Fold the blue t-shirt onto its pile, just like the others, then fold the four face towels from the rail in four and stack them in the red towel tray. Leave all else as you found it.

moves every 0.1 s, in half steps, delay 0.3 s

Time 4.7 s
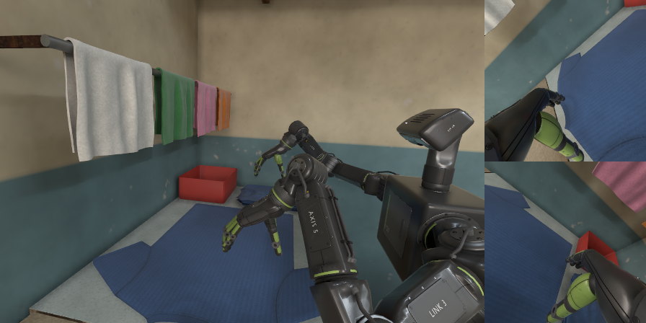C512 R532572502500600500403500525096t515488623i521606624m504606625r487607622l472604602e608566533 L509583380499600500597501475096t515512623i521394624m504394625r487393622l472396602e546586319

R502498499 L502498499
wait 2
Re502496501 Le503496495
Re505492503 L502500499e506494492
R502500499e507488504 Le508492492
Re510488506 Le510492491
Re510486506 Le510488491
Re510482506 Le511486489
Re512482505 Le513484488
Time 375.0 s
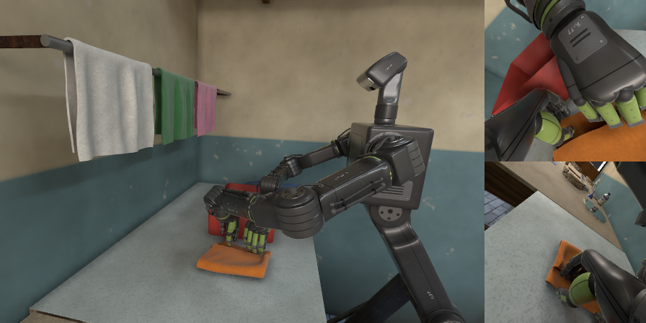C512 R521620436500600500459500409020t515529624i521564625m504564625r487565622l472567609e561568528 L494620448500600500469500405020t515471625i521436625m504436625r488435621l472433609e532556371

L500498500
R502496501 L500498500499502498500
hold
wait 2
R502500501 L502498501
R502502501 L502502499
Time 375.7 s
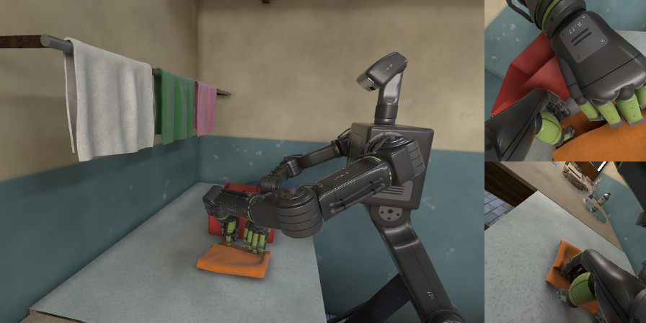C512 R521619436500600500459500409020t515529624i521564625m504564625r487565622l472567609e561568528 L494620448501600500468500405020t515471625i521436625m504436625r488435621l472433609e532556372

R502504501 L502506501
R502504501 L502506501
R502504501 L502506501
R502504501 L502506501
L502506501
R502502501 L502506501
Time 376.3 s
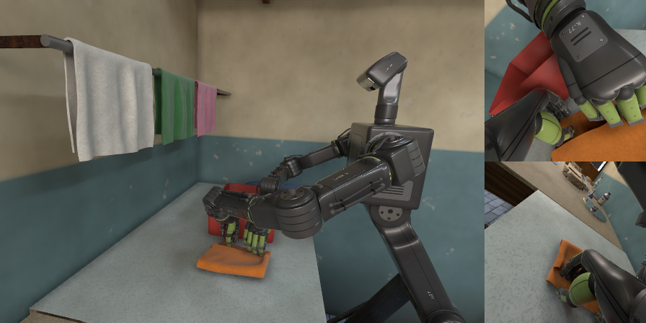C512 R521621436500600500459500409020t515529624i521564625m504564625r487565622l472567609e562569528 L494621448501600500468500405020t515471625i521436625m504436625r488435621l472433609e532557372

Rm500501500 L502506501
R502502501 L502508501
R502502501
Lt499499499
R502502499i500501500
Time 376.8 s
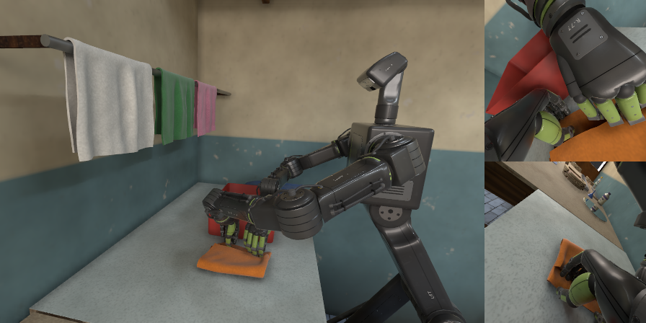C512 R521621436500600500459500409020t515529624i521564625m504564625r487565622l472567609e562569527 L494622448500600500469500405021t516471625i521436625m504436625r488435621l472433609e532558373

L504506499500500500500m501499500
Lm501500500r500504500l500504500
Rm500502501 L504506501t500495500i500502500m500501500r500505500l500506500
Rt500505500i500497501m500497501r500495500l500495500 Lt500490498i499505499m500503500
Rl500494500 L504506501t501479493i499511497m500506498
R502504499t500505500i500495500m500496500r500495500l500494500 Lt503468486i499516494m500509497r500502500l501501500
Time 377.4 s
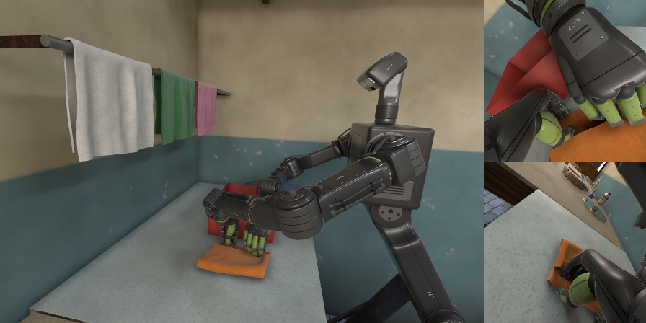C512 R521621436500600500459500409019t515529624i521563625m504564625r487565622l472567609e562569527 L494622448500600500469500405020t516471624i521436625m505436625r488437621l472435609e532558373

Rt500504500i500493500m500495500r500495500l500494500 L504504499t503473487i500514494m500508497r500502500l501501500
R502504501t500504500i500494500m500495500r500495500l500494500 Lt503478489i500514494m500506498r500502500l500502500
Rt500505500i500493499m500495500r500494500l500494500 L503504497t503478489i499515494m500506498r500502500l500502500
R502504501t500505500i500492499m500495500r500494500l500494500 L503506497i499516494m500507498r500503500l500502500
Rt500506500i500493499m500495500r500494500l500494500 Lt503478489l500502500
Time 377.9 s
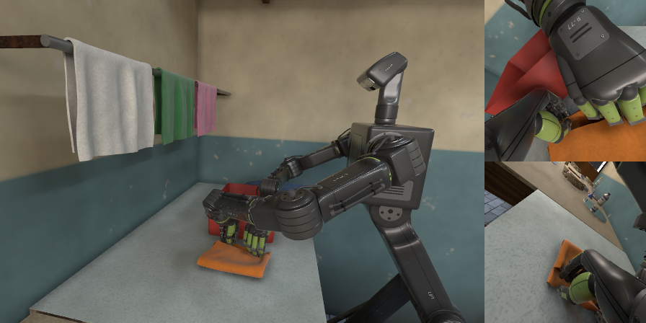C512 R521621435500600499459499409008t515535625i521558626m504559625r487558622l472558609e562569527 L494623448500600500469500405000t516457620i521441624m504442623r488442621l473440609e532558373

R502506501t500507499i500492498m500494499r500494500 L501506496t503477489i499517494m501508498l500502500
R502506501502500499500t500509499m500494499 Lt502477488i499518493m501508497r500502500
Rt500506499m500494499 Lt503476488m501509497l500502500
Rt501505499i500499500m500499500r500498499 Li499519493r500502500
Rt502517494i499492497m501496498 L503508497t502476487
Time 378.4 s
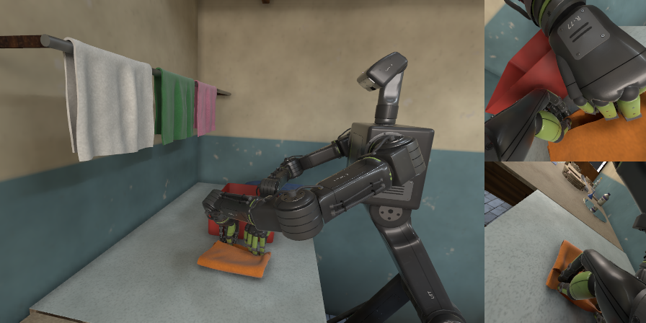C512 R521621434500600499459499409000t515538626i521550626m504553626r487549622l472550610e562569526 L494623448500600500469500405000t516456621i520441624m504442624r488445621l472443609e532558373

Rt504530486i498485493m501493495 Lt502475487m500509496l500501500
Rt506539479i497480490m501489494 Li499520492r500501500l500501500
Rt507535480 Lm501509496
Rt507532482 L501506498r500501500l500501500
L503506497i499521492r500501500
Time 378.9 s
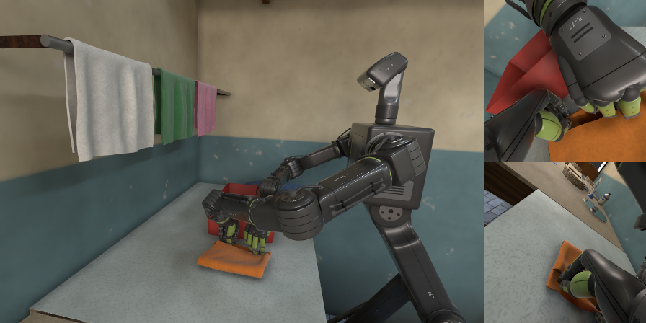C512 R521622434500600500459500409000t512547623i521548625m504549624r487547621l472549609e561569526 L494623448500600501469501405000t517456621i521441625m503443624r488447621l472445609e532558373

Lm501510496
Lt502474486
Lm500510496r500501500l500501500
hold
R501500502 L505506497t501473485i496521491r500501500
R501496502 L505500497
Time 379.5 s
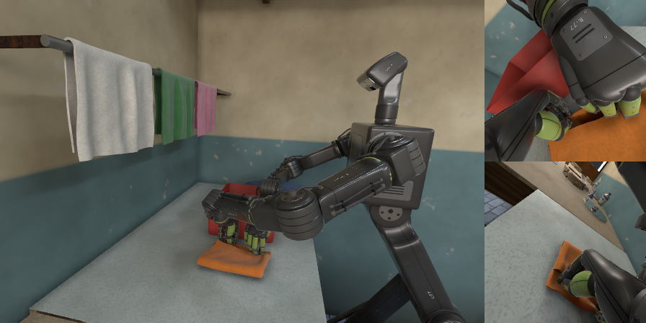C512 R521622434500600500459500409000t513548623i522547624m504550625r487547621l472549609e562569526 L493622448500600501469501405000t519456622i524441626m505444625r487448622l472446609e532558373

R501488502 L503492495m501508496r500501500
R502478499 L503482495l500501500
R501470498 L501472498
R501464496 L501464498
R501462496 L501462498i492520492
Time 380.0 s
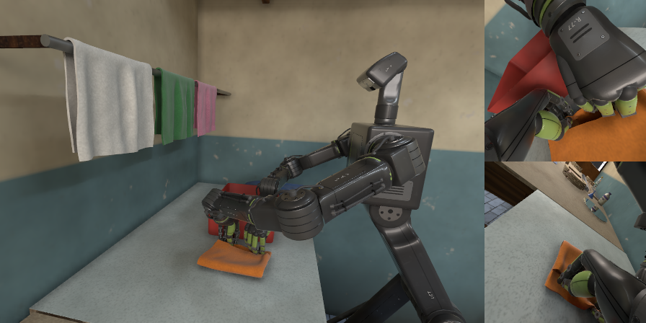C512 R520620434500600500459500409000t512548623i522547624m503550625r487547621l472549609e561568526 L494621447501600500469500405000t519455621i527443625m504447624r487449622l472447609e532557372

R502464493 L501462496
R502466493 L500464492t502474486i496521491
R500464492t503495502i499504501m501500500r500504500l500503500 L500464492t503474486i502522491
R500464492 L500466492
R500468492t503497501i499501500 L500468492r500501500l501501500
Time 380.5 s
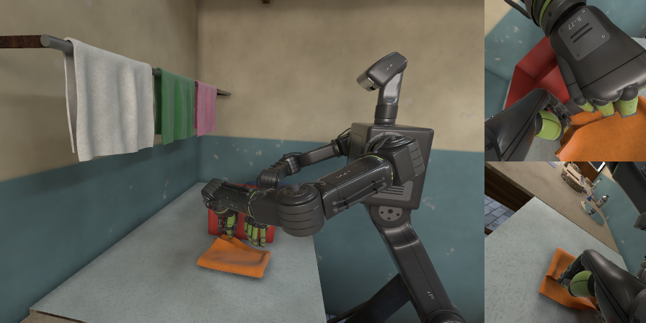C512 R520611433500600500459500409000t512548623i522546624m503550625r487547621l472549609e559564525 L493612445500600500469500405000t518455621i520441626m504447624r487450622l472448609e532553369

R500472492t504517492i499490495m500495497 L500472492i503523490
R500480494t504522490i499487495m500494497 L501478496t502474486m501507497
R501486496t505526487i498485493m501492496 L501486498
L502492499
Rt504516493i496490496m501494497
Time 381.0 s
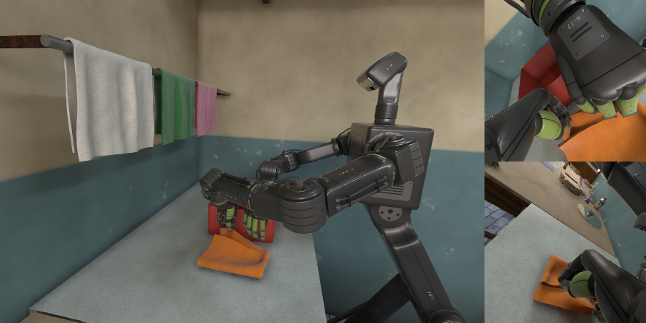C512 R520603430500600500459500409000t513547623i522550625m503551625r487551621l472552609e557561523 L492604443500600500469500405000t517454621i517441626m504448624r487450622l473449609e532550367

Rt503517491m500492496 Lt502474485
Rt503515492m500493496 Li502524490
Rt503502499i499497498m501496498
Rt505509496i500494497m501494497 Lm500508496
Rt505515494i499491496m501493497 Lt498473485m500507497r500501500
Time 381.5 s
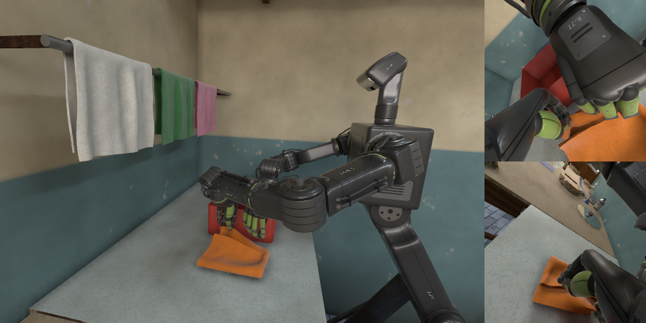C512 R519602430500600500459500409000t512550622i520548625m503552626r487551621l472552609e556560523 L492604442500600500469500405000t521454622i523441627m505448624r488451622l473449609e532550367

Rt504510497i499495498m501494498 Li493523490l500501500
Rt504507498i499497499m501495498
Rt504505499i500498499m501496498 Lr500501500
Rt504504499i500498499 Li496525489
Rt504503499i500498499
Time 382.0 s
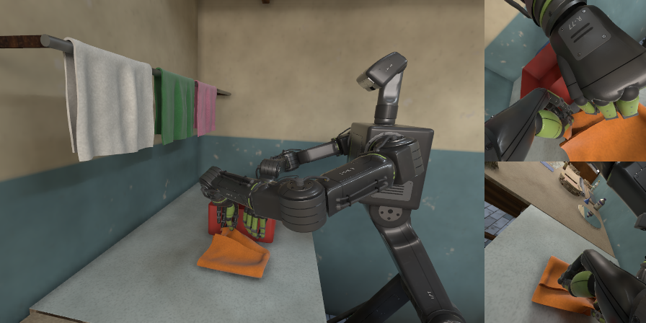C512 R519602430500600500459500409000t512549622i520547625m504552626r487551621l472552609e556560523 L492604442500600500469500405000t522454622i524441627m505452622r487451622l473449609e532550367

Rt503494502i500503501m500498499
Rt503495502i500502501
Rt503498500i500501500m501497498
Rt504502499i500499499m501496498
Rt505512495i499493497m501493497
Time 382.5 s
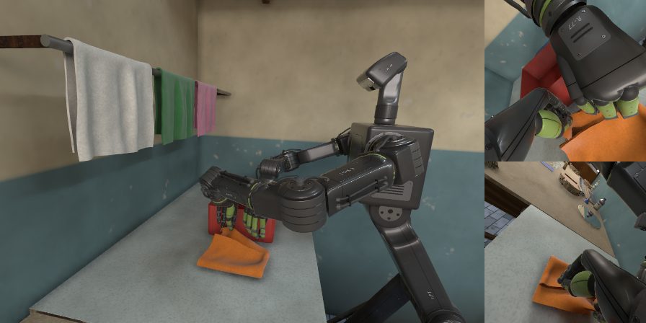C512 R519602430500600500459500409000t512548623i521548625m503552626r487551621l472552609e556560523 L492604442500600500469500405000t521454622i520440627m505452622r487452622l473450609e532550367

Rt506526486i498486493m501489494
Rt506523488i498487494m501490495
Rt505516493i499491496m501492496
Rt505515493i499492496
Rt505513494i499493497
Rt504512494i498494497m501493496
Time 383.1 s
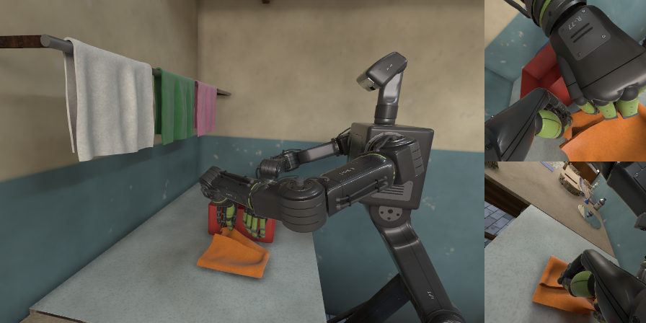C512 R519602430500600500459500409000t513551622i522547624m503552626r487551621l472552609e556560523 L492604442500600500469500405000t521454622i520440627m505452622r487452622l473450609e532550367

Rt505514494i498493497m501492496
Rt505514493i498492496
Rt505516492i499491496
Rt505515493
Rt505516492
Rt505515493i497492497
Rt504514494i497493497
Rt504511495i498494497m501493496
Rt504506498i500496498m501494497
Rt504501500i500499500m501496498
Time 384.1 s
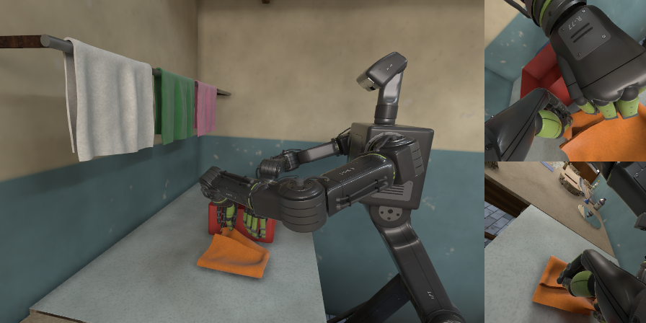C512 R519602430500600500459500409000t512551622i521547625m503553626r487551621l472552609e556560523 L492604442500600500469500405000t521454622i520440627m505452622r487452622l473450609e532550367

Rt504499501i500501500
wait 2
Rt504499500
Rm501497498
Rt504501500i500499500m501496498
Rt504508497i499496498m501494497
Rt505510497i499495498
Rt505516493i499491496m501491496
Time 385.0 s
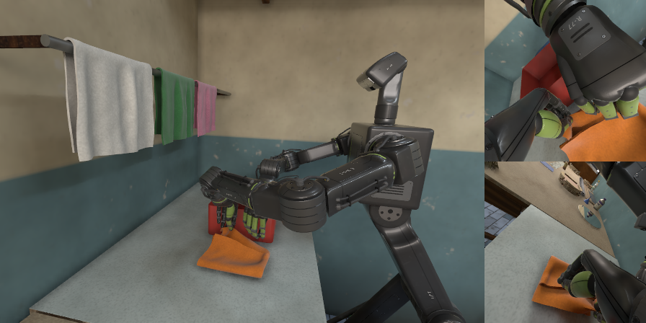C512 R519602430500600500459500409000t512548622i521547624m504553626r487551621l472552609e556560523 L492604442500600500469500405000t521454622i520440627m505452622r487452622l473450609e532550367

Ri499492496m501492496r500501500l500501500 L503498503
R503500503t504503497i499500498m501498497r500505501l500505500 L502502506
R504502507t503487501i499510500m500508500r500508500l500508500 L499506511
R505506509t503480503i501516502m500512501r501508499l500510500 L497510513
R505508509t503480504i501513502m500508500r500508500l500508500 L498514515
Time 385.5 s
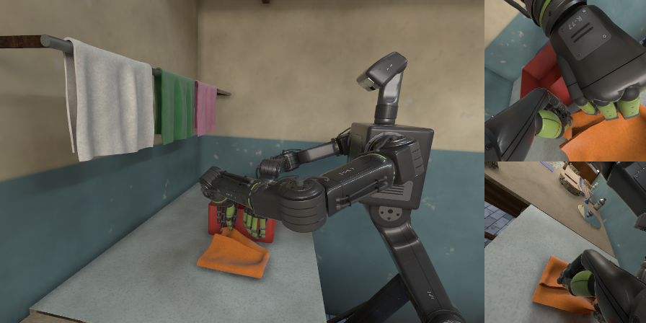C512 R519603430500600500459500409000t512551622i521547624m504554626r487552622l472554609e556560523 L492604443500600500469500405000t521454622i520440627m505452622r487452622l473450609e532550367

R507510511i500512503m500503499r500506500l500506500 L498518517e494504516
R507512511 L500518516
R507514511498500501500i499502500 L501518512
R505514509 L505522509
R505516509 L506522509
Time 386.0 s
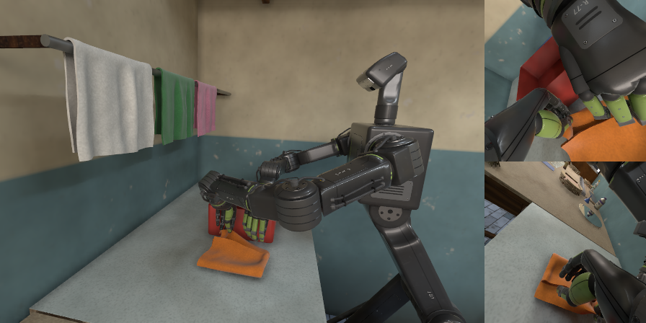C512 R520606432500600500459500409017t515531624i521563626m504563626r487563621l472566609e558562525 L491609447500600500469500405000t521454622i520440627m505452622r487452622l473450609e530552371

R506516509 L506522507
R506516507 L507520504
R503514505 L509516504
R503510505 L509512502
R503506505 L506508500
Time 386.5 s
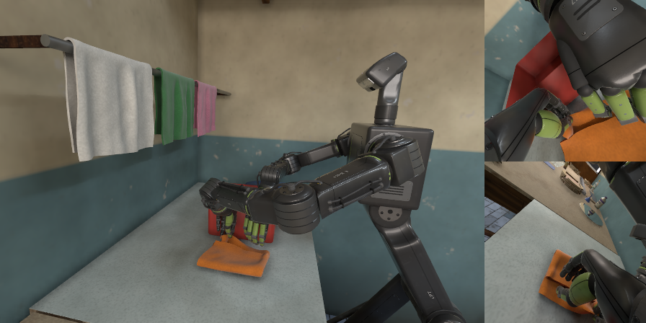C512 R521610434500600499459499409018t515531624i521563625m504563626r487564621l472566609e560565527 L492615448501600500469500405000t521454622i520440627m505452622r487452622l473450609e531555373

L504504501
hold
hold
hold
Lt499475486i500524490m500503499r500499500
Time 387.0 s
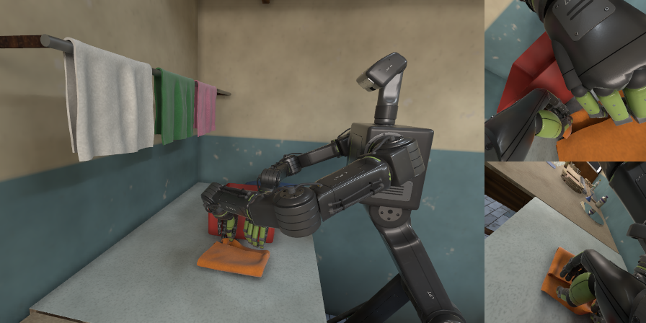C512 R521612435500600499459499409018t515531624i521563625m504563626r487564621l472566609e560566527 L493618449500600500469500405000t521454622i520440627m505452622r487452622l473450609e531556373

Lt497488494i501514494m500496501r500493501l499494501
Lt495508501i501501498m500487503r500487501l499488501
Lt494518502i500495498m500487502r500485500l500486500
Lt493520503i500495499m500484503l500492499
Lt496515502i500494500r500494499l501494499
Lt499505501i500498501m500496501l500496500
Lt500499500
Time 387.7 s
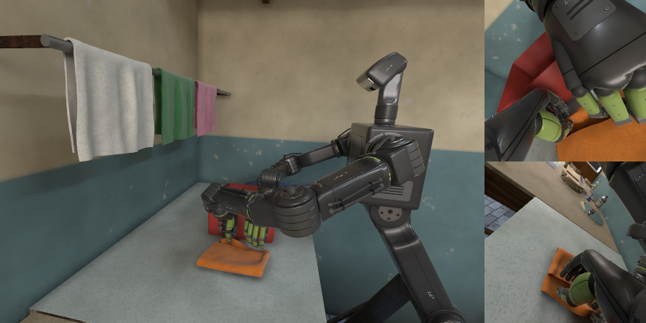C512 R521612435500600499459499409018t515531624i521563625m504563626r487564621l472566609e560566527 L493618449500600500469500405016t516468624i521437625m504438625r487437622l472436610e531556373

Li500501500
hold
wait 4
L502490499500496500500
L501484498500494500500
L499478498501490502500
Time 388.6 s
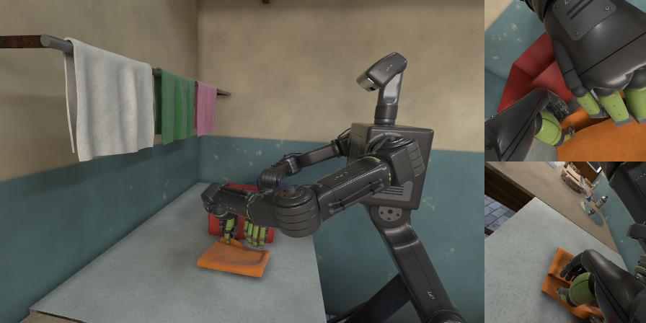C512 R521612435500600499459499409018t515531624i521563625m504563626r487564621l472566609e560566527 L493618449500600500469500405022t515472624i521435625m504434626r487434621l472432610e531556373

L498476499501488502500
L493478498500488500500
L491482498500490500500
R502498501 L485486500500492500500
L480490503500494500500
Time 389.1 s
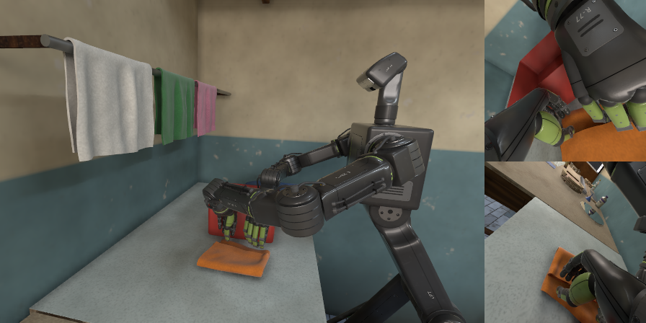C512 R521612435500600499459499409018t515531624i521563625m504563626r487564621l472566609e560566527 L492613448500600500477500403022t515472624i521435625m504434626r487434621l472432610e532554370

L483492505500496500500
L488496503
L494498502
hold
hold
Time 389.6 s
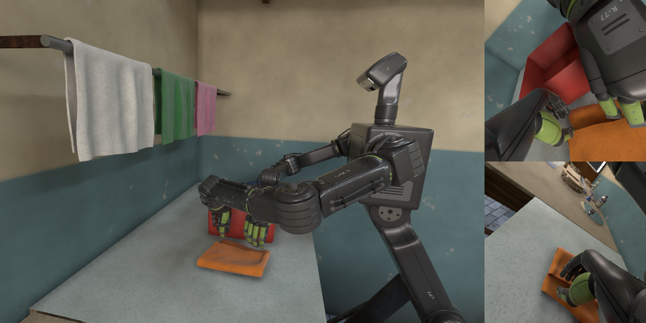C512 R521612435500600499459499409018t515531624i521563625m504563626r487564621l472566609e560566527 L487611448500600500482500402022t515472624i521435625m504434626r487434621l472432610e531553371

hold
R503494503501502502500t500489500i500511500m500511500r500511500l500510500 L501492498501494502500t500509500i500491500m500491499r500491500l500491500e500492494
R502488506499506502500 L500488492502488501500e506490482
R500482506497512503500l500508500 L500482485504484501500
R498478509495514503500e499492513 L500480484504480501500m500498500
R499472511495516503500e500492515 L497474480506476500500i500499500
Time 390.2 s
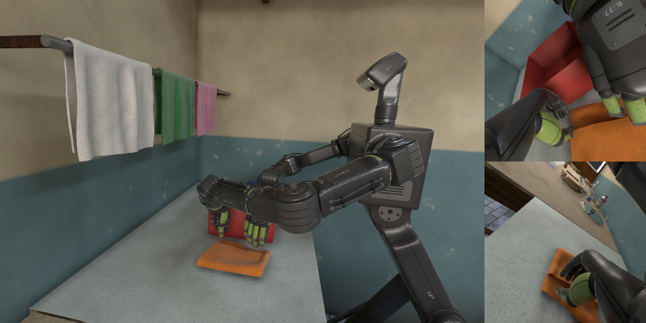C512 R521612435499600499458499409029t515525624i521569625m504569626r487570621l472572610e560566528 L486610447499600501485501401031t515476624i521430625m504430625r487430621l472428610e531552370

R499470511495518503500 L496472478506472500500
R499472511495520503500 L498472476506472500500
R499472511495520503500 L498472476506472500500
R497470511495520503500 L498472478506472500500
R497470511495518503500 L496474478507472502500
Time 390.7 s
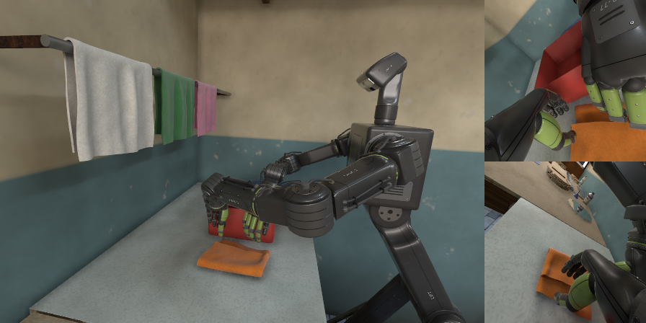C512 R520605437496600495445494417039t515520624i521574625m504574626r487575621l472576610e561565532 L485605442498600506507506400040t515480624i521426625m504426625r487425621l472424610e536550359

R499472511495518503500 L497476480506474500500
R500476508497516503500 L499478482506478500500
R500482506499512502500 L500482485504484501500
R501486504499508502500 L499486490502488501500
R501492504
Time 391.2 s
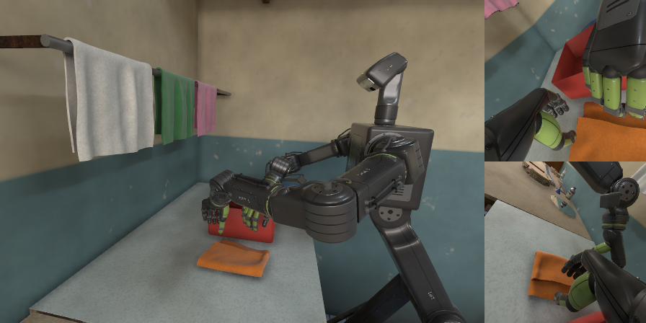C512 R519598439491599491431488428039t515520624i521574625m504574626r487575621l472576610e562566534 L483598436495599512532513406040t515481624i521426625m504426625r487425621l472424610e542546351

L502496501500498500500
hold
hold
B500501500
B498506500
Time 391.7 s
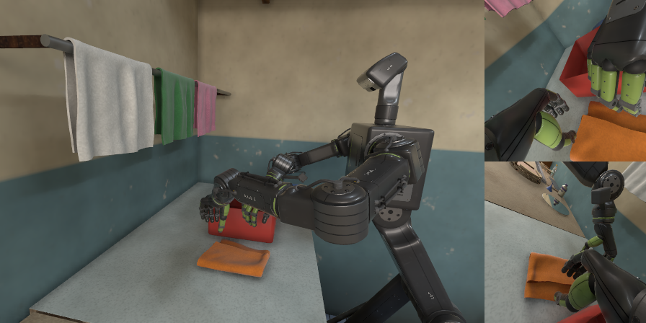C512 R518596440490599491428486432039t515520624i521574625m504574626r487575621l472576610e562566534 L483596434494599513539515409040t515481624i521426625m504426625r487425621l472424610e543546349

B495516500
B492527500
B489537500
B487545500
B485550500
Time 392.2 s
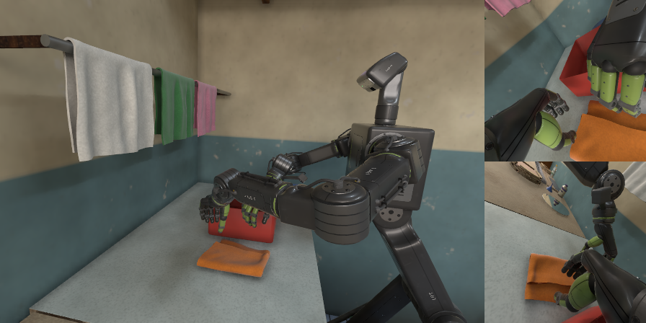C512 R518596437490599490428486432039t515520624i521574625m504574626r487575621l472576610e562566527 L483596431494599513539514409040t515481624i521426625m504426625r487425621l472424610e543546342

R502498499 B484553500
B484552500
B485549500
B487544500
B489537500
